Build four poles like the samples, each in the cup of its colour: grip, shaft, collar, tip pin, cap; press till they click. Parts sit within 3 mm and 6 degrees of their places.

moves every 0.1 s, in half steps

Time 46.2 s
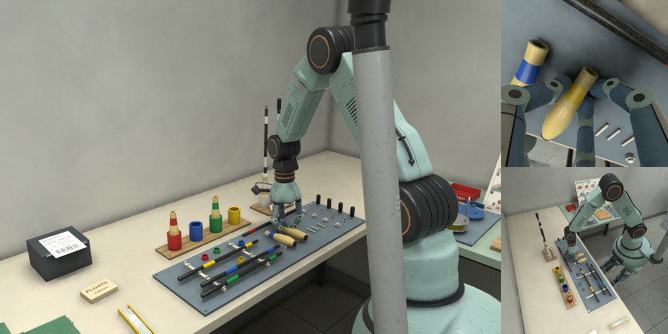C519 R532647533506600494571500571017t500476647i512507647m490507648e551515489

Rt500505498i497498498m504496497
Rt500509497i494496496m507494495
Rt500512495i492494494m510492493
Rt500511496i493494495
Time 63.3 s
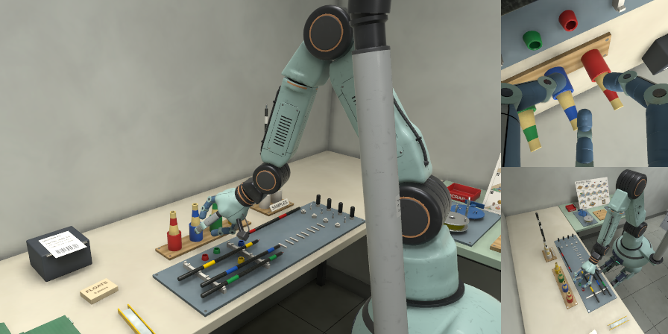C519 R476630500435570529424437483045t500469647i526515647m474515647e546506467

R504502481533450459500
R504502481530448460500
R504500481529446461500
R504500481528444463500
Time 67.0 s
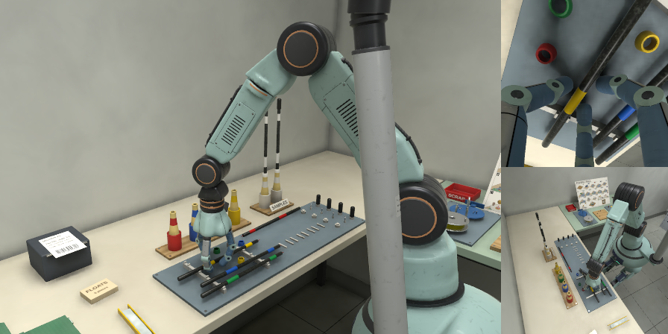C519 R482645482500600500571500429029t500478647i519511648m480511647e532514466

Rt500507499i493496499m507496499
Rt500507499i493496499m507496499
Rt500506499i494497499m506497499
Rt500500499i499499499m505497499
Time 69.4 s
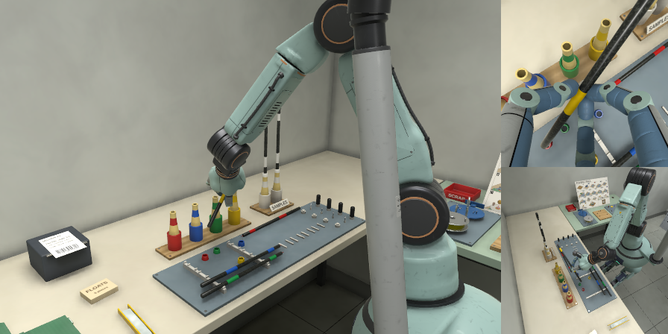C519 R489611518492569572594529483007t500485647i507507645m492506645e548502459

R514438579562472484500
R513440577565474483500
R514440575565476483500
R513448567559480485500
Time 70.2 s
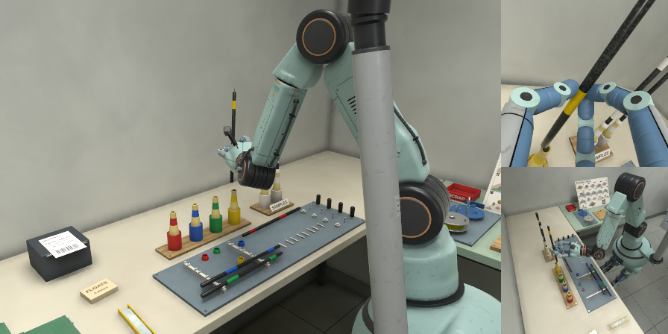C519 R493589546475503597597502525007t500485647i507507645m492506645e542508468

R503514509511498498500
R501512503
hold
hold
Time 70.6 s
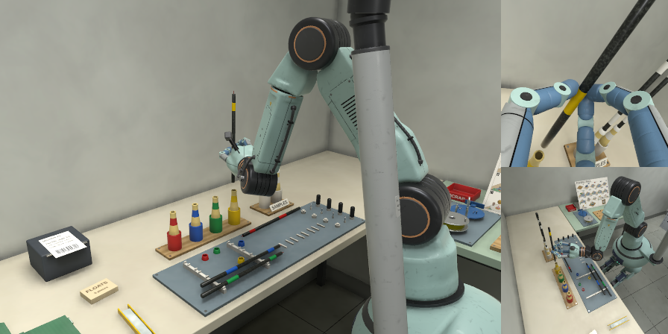C519 R493591547474498596596500526007t500485647i507507645m492506645e539511471

hold
R500512500498500499500
R500522500498500496500
R500524500
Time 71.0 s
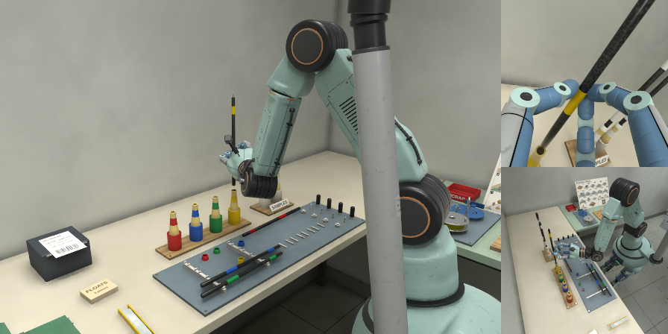C519 R493594547474500596596498526007t500485647i507507645m492506645e538512472

R500522500
R500518500
R500514500
R500510500
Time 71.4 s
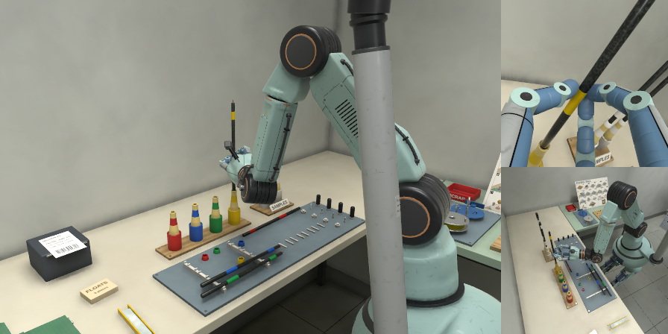C519 R493597547474500596596498526007t500485647i507507645m492506645e535515474

R500508500
hold
hold
hold
R501508498t500513494i490491493m511492493
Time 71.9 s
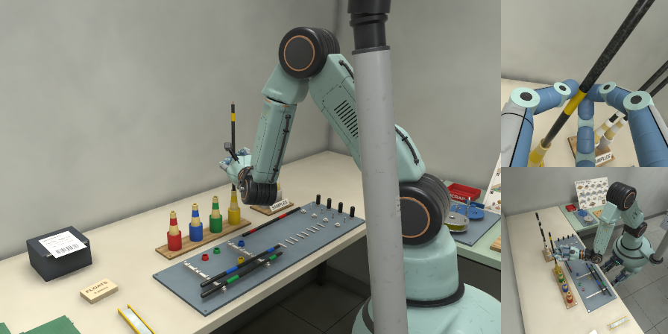C519 R493598547474500596596498526007t500485647i507507645m492506645e535516474

R500518500t500514493i489490492m512491492
R500524500
R500528500
R500528500
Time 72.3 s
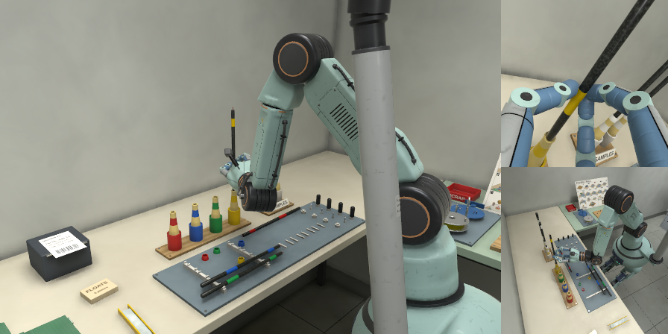C519 R493603547474500596596498526006t500485647i506506645m493506645e531519476

R502526501
R502522501
R500516500
R500508500
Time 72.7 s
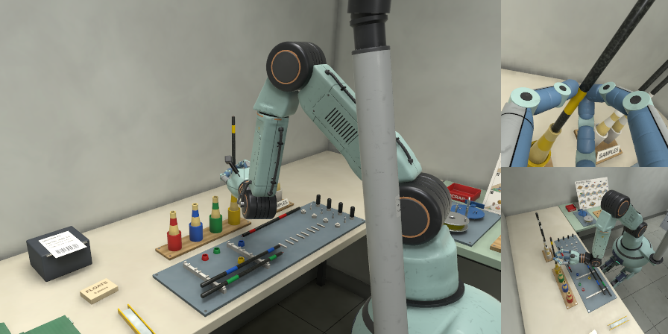C519 R493607547474499596596498526006t500485647i506506645m494506645e528523478

hold
hold
R501502498t500507497i494495497m505495497
Rt500501500i499500500m500500501
R501502498t500498500i502501500m498501500
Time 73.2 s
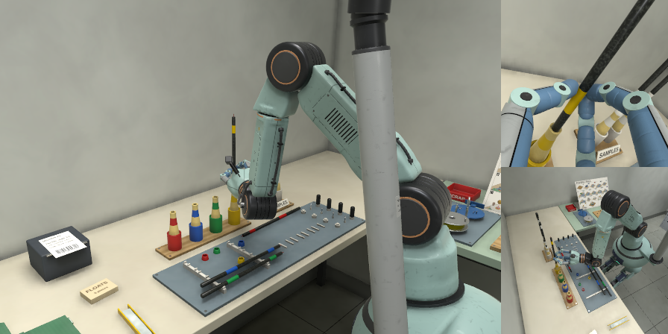C519 R494607547474499596596499526007t500484647i507507645m493506645e528523478

R501502496t500496500i504502500m497502500
R503500488t500490499i511505500m489505500
R506500477t500488499i514506501m485507501
R508500467t500493499m488505501
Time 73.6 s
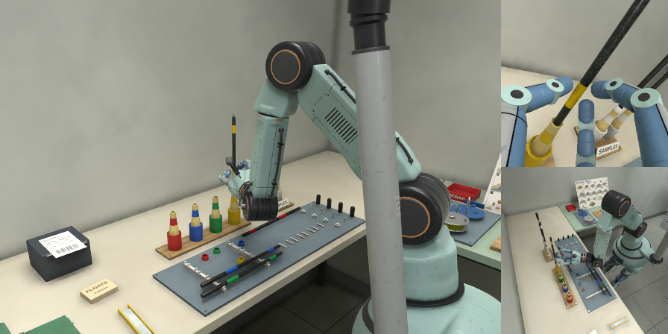C519 R494608544474500596596498526025t500475647i515511645m485511645e528523477

R509498465t500498500
R507498478t500502500i503501501m497500501
hold
hold
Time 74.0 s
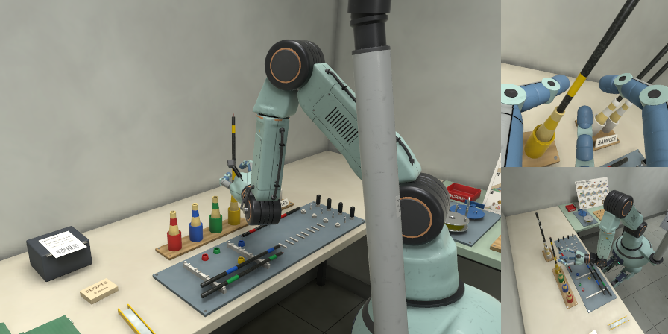C519 R496607539474500596596498526036t500474647i522513647m478513646e527522475

hold
hold
hold
Rt500495502i504502502m496503502
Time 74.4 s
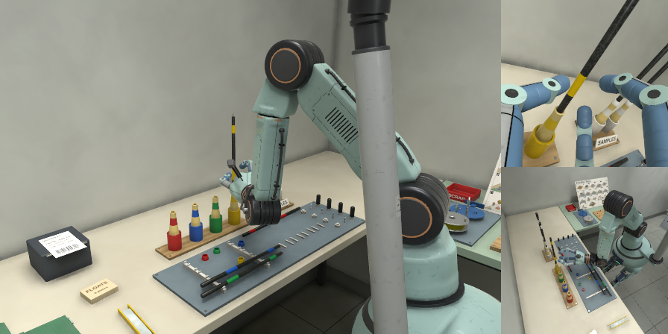C519 R496607540474500596596498526036t500474647i522513647m478513647e527522475

Rt500480505i517510504m482510504
Rt500464504i534519503m465520503
Rt500452499i542524499m458524499
Rt500464496i534519496m466520496
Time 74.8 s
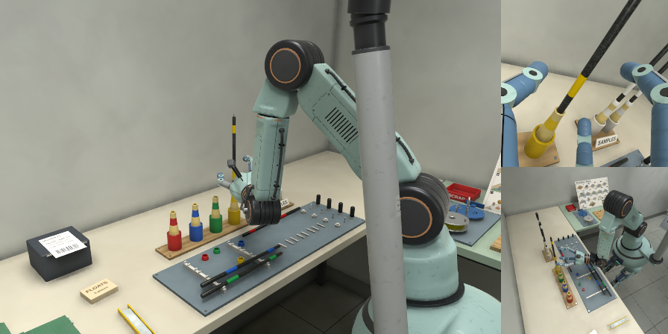C519 R496607540474500596596498526085t500449652i544525651m456525651e527522475

Rt500478495
Rt500491497
hold
hold
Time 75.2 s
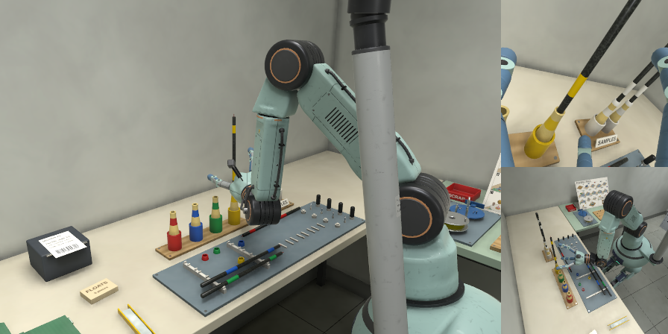C519 R496607540474500596596498526142t500418647i570540647m430541647e527522475

hold
hold
R505502496496504509500t500506500i496498499m505497499
R511504495489508519500t500513500i490495499m510494499
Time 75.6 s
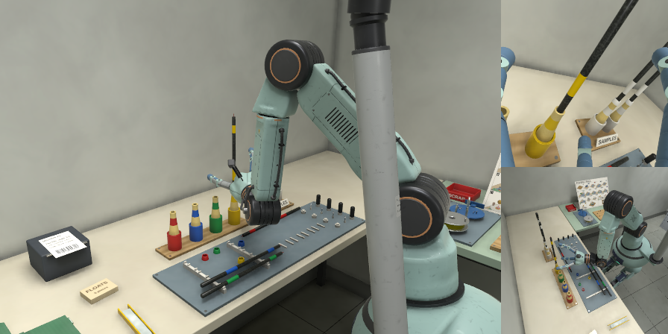C519 R496608539475500597597501525142t500419647i569540647m430540647e527522474

R516506494483510532500t500512500i490495500m509494500
R521510495476514542500t500510500i490494500m510494500
R525512495472520551500t500507500i490494500m510494500
R529512496471526557500t500505500i490494500m510494500
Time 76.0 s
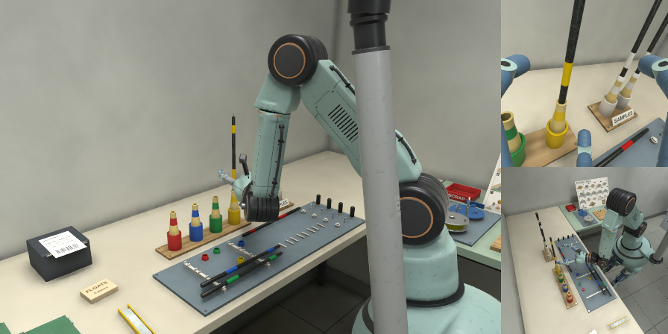C519 R501610538484510598593534512116t500433647i557533647m443533647e529519472

R531514497471530557500t500505500i490494500m510494500
R529514500471532557500t500506500i490494500m510494500
R528516502471534557500t500507500i490494500m510494500
R525516505470536555500t500508500i490494500m510494500
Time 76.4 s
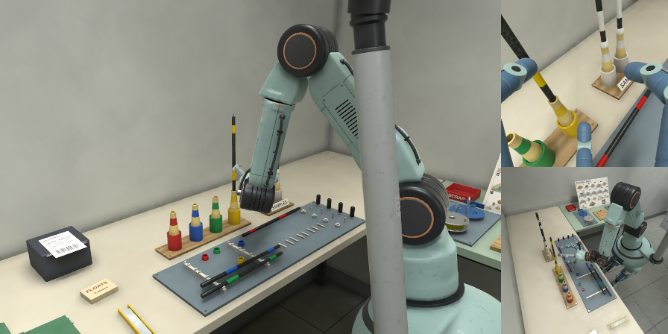C519 R508614538499527596568571481093t500440647i545526647m455526647e534514469

R525516510471540553500t500509500i490494495m510494495
R525518512472542551500t500509500i490494492m511494492
R523518513472546551500t500509500i489494487m511494487
R521518515473548550500t500510498i490494490m510494490
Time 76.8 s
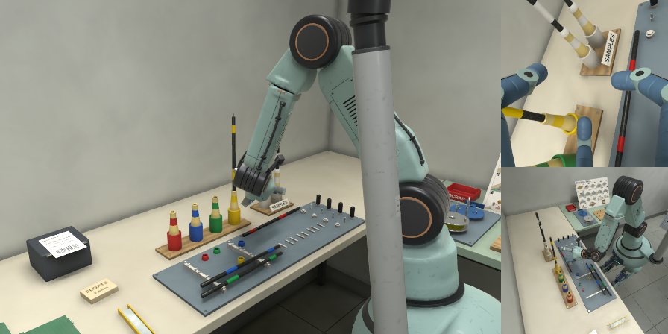C519 R514618540513548586525583450065t500451647i532518639m468518639e540510469

R519518515476548549500t500512492i491495493m509495493
R520518516477550547500t500512489i497498497m503498497
R520516516478552546500t500512488i497498499m503498499
R518516517481554545500t500511492
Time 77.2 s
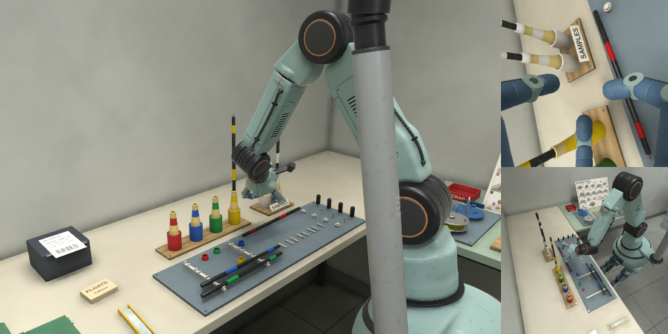C519 R518623543522568570473573437044t500466636i525514632m475514632e545508471

R515516517482554544500t500507498i497498499m503499499
R515516517483554542500t500504501i489493494m512494494
R516516518485558540500t500496502i499500500m501500500
R516518518486560539500t500499498i502501501m498501501
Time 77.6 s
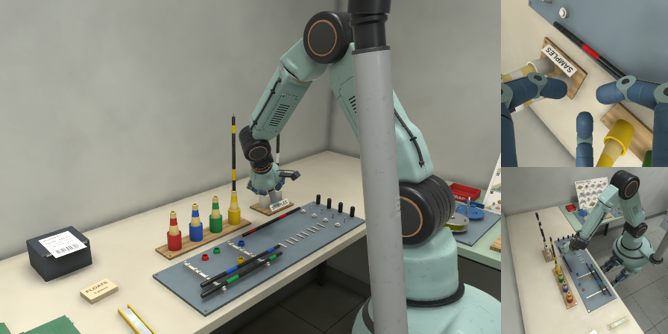C519 R522627546523583551428550452029t500472635i518510629m483510629e548508475

R515518517487560537500t500502498
R513516516488562535500
R513514516486564534500i501501501
R513516516486564531500
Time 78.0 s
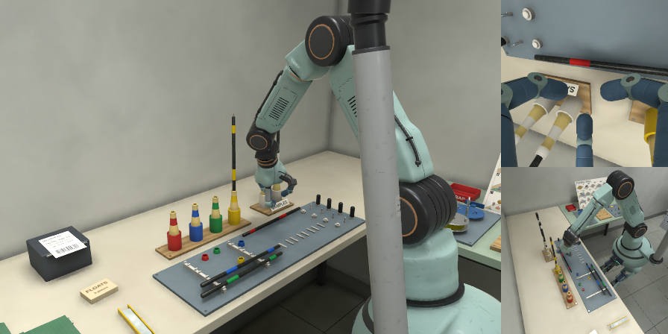C519 R525631549519592533403524489036t500474633i523513632m477513632e549510480

R512518518485566529500
R511518520485566529500
R511518520485566526500
R511518520481564524500
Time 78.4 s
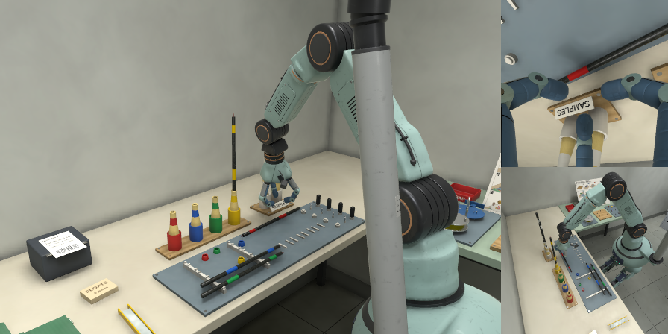C519 R527635553511598516407504537036t500474633i523513633m477513632e551514487

R508522517481556521500
R506524516484548516500
R505528511489534509500
R501530506494518505500
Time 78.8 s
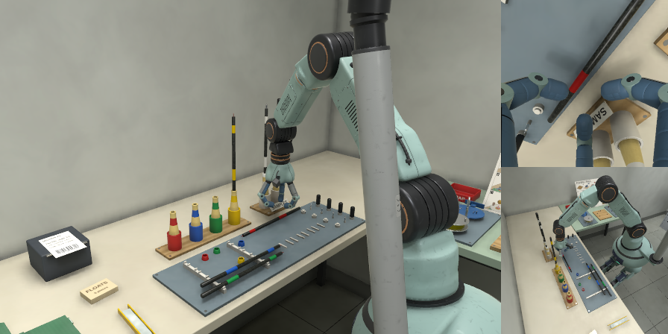C519 R528640556502600502426500567036t500474633i523513633m477513632e552519495

R501520503498506503500
R500506500499502502500
hold
hold
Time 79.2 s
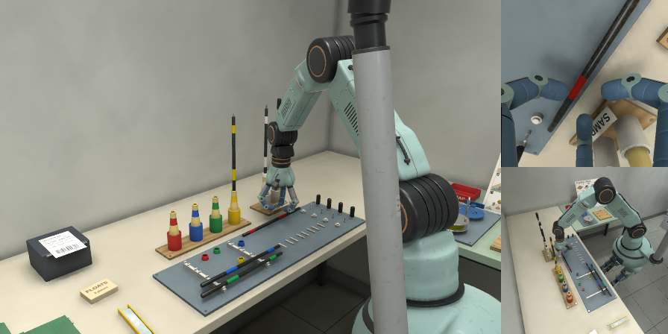C519 R528642556500600500428500570036t500474633i523513633m477513632e552521496

R500512500t500505500i496497500m504498501
R502526501498498499500
R502532501i496497500m504498500
R500530500t500500499i497499498m502498498
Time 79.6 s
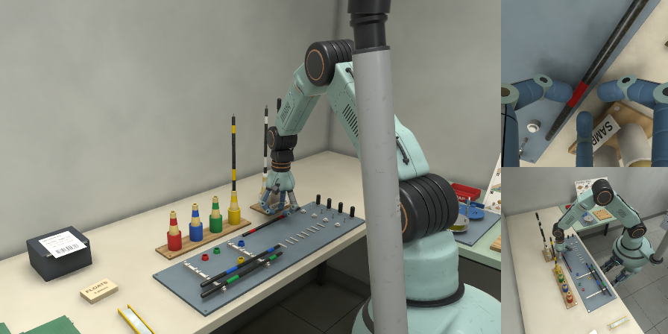C519 R528647556501600499428501569028t500478633i520511633m480511633e551523499

R500526500t500506496i490495494m509494494
R500518500t500501499i496498498m504498498
R500510500t500506497i491495495m509495495
Rt500499502i501500502m500501502
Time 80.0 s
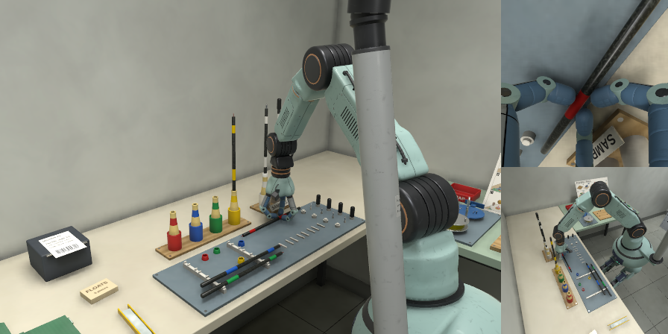C519 R528651556501600499428501569017t500481630i513508629m486508629e550526500

Rt500499502i504502503m496502503
Rt500497503i507504505
Ri504503503
Rt500505501i497498501m503498501
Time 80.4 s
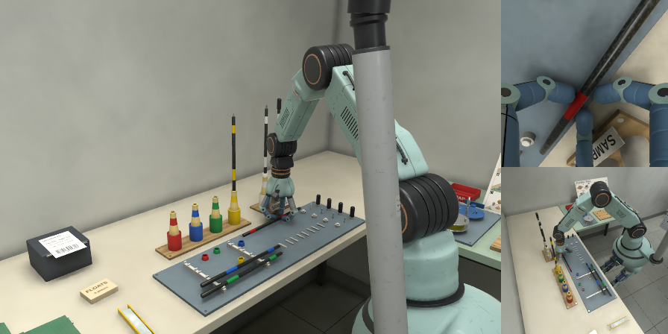C519 R528651556501600500428501569022t500480632i517510632m483510632e550526500

hold
Rt500506500
Rt500499500i496497500m504498500
Rt500499500i495497500m505497500
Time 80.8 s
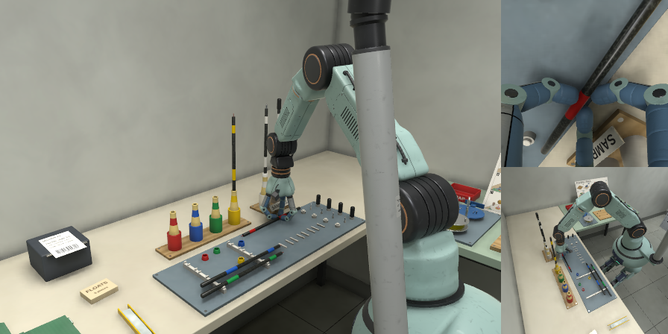C519 R528651556501600499428501569015t500485633i514508633m486508633e550525500

hold
Ri495497500m505497500
Ri495497499m505497499
Ri495497499m505497499
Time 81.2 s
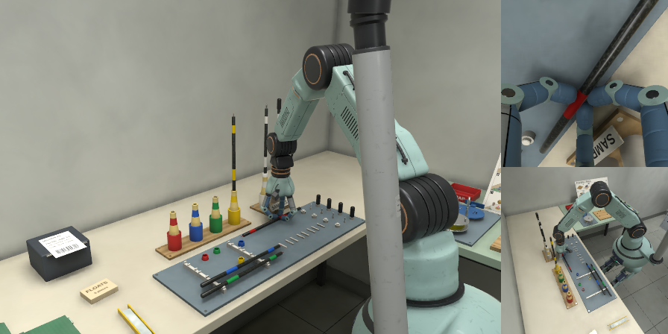C519 R528651556501600500428501569010t500483633i509506633m491506633e550525500

Rt500501499i495496499m505497499
Rt500502499i499498499m501499499
Rt500504498i497497497m503497497
Rt500506497i496497496m504497496
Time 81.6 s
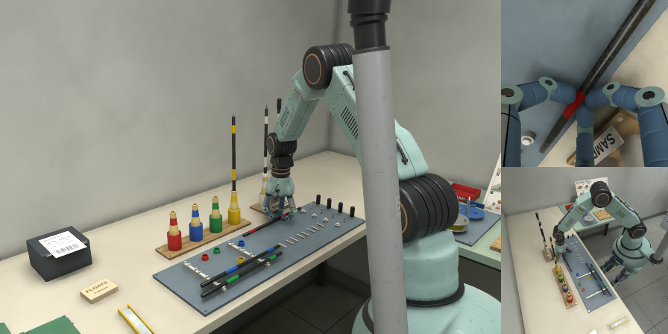C519 R528651556501600500428501569008t500482633i507505633m493505633e550525500

Rm505496496
hold
hold
R500482500
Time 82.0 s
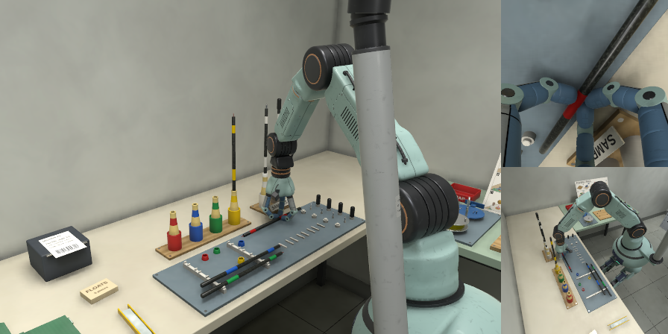C519 R528651556501600499428501569007t500483633i507505633m493505633e550525500

R498460496503502499500
R485450487511504505500
R465450476519506511500
R444444464529510518500
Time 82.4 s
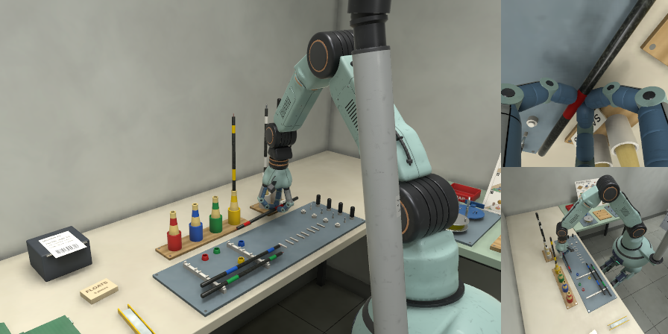C519 R523640553496599511431489571007t500483633i507505633m493505633e552518493

R426438452535512526500
R417436444537512535500
R416438445536512539500
R429450454525512539500
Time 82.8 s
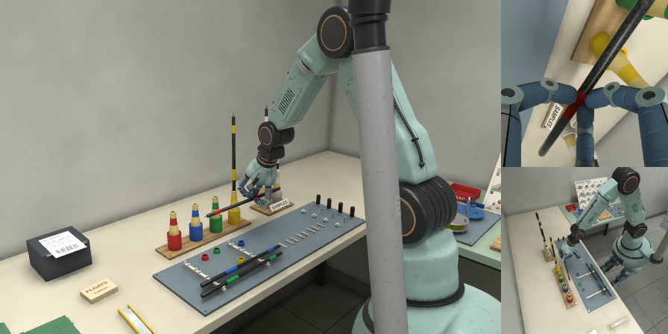C519 R505626542474589538444454569007t500483633i507505633m493505633e554505475

R446464466514512533500
R456470472509512530500
R453470470507510532500
R440462464504514544500
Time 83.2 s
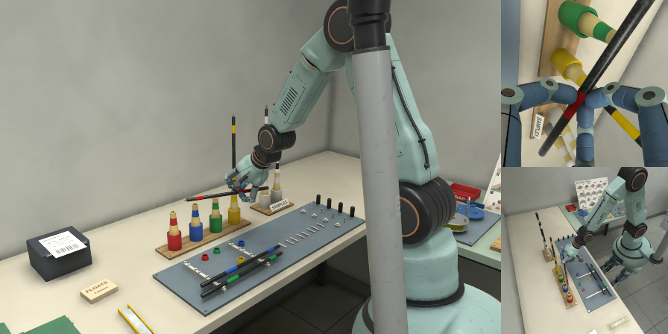C519 R494619537457577547465438570006t500483633i507505633m493505633e556502468

R425452454498520559500
R423448453493522568500
R428450453487520569500
R428450453482518570500
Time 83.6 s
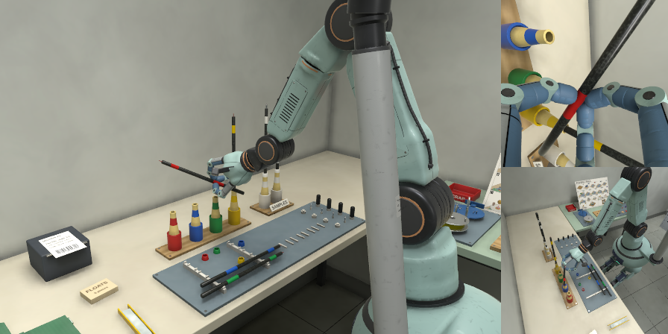C519 R479608528436556552503434575007t500483633i507505633m493505633e556501464

R429452454477516569500
R433452457474510570500
R434454458472506570500
R441460459470502565500
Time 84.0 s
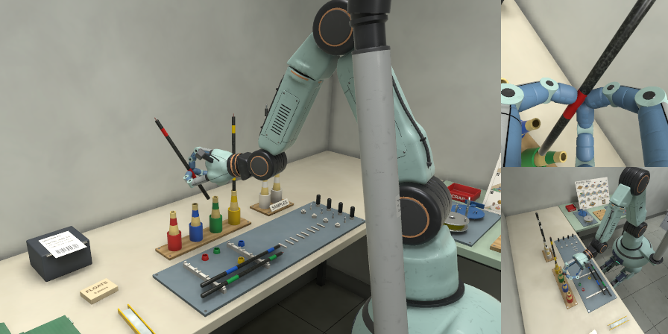C519 R462596517417524551542466584007t500483633i507505633m493505633e550503465

R445464463471500560500
R455474470473498550500
R464486475479496541500
R477500484488496525500
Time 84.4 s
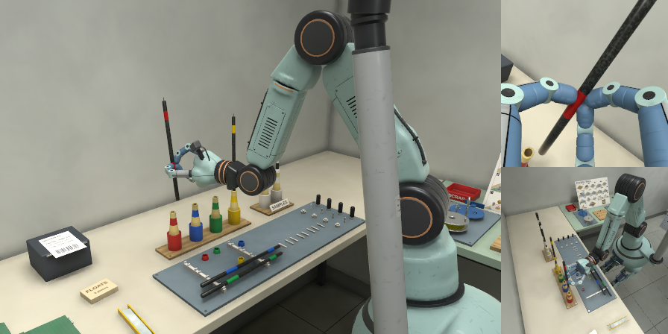C519 R453590511412503547547497588007t500483633i507505633m493505633e541508467

R488514492494498513500
R497512498
hold
hold
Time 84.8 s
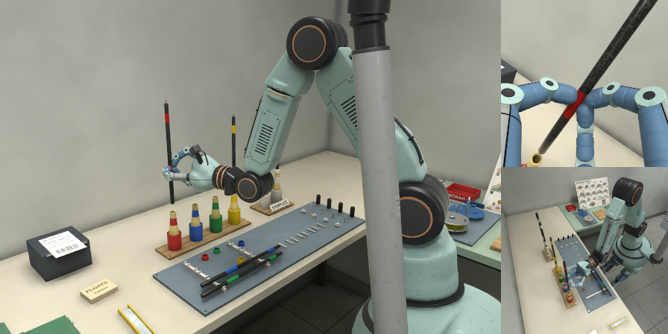C519 R452592510412501547547500588006t500483633i507505633m493505632e538511469

R500512500502498501500
R500524500503498502500
R499526502503500502500
R500524500
